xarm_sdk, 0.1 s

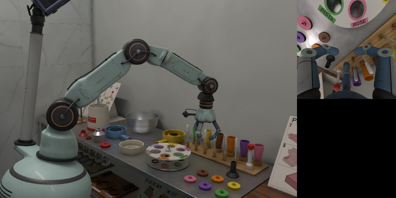R 495 -293 124, -1 1 -100, 98 20 -1, 42, tips 0 -29 132, 25 14 132, -25 15 132. Base. Camera -546 -1015 567, 68 71 -20, 72 -69 1
arm.set_servo_cartesian([494.8, -293.2, 123.6, -179.7, -0.6, 101.4])
arm.set_gripper_position(253)
arm.move_thumb(0.0, -29.3, 132.1)
arm.move_index(25.4, 14.4, 132.3)
arm.move_middle(-25.0, 14.6, 132.4)
base.move(0.0, 0.0, 0.0)

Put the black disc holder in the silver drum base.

arm.set_servo_cartesian([498.2, -344.8, 107.6, -179.8, -0.3, 101.1])
arm.set_gripper_position(254)
arm.move_thumb(0.0, -29.2, 132.1)
arm.move_index(25.5, 14.5, 132.2)
arm.move_middle(-25.6, 14.4, 132.4)
